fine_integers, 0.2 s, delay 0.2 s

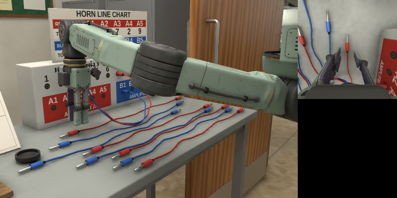R 738 258 55, 0 5 -100, 100 -8 0, 39. Base. Camera 31 767 324, 62 -74 -25, -77 -64 -1
73807,25806,5470,-22786,-21112,-544,3852,0,0,0

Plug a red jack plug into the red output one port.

73774,25622,2520,-22506,-21405,-537,2150,-2,-1,-1
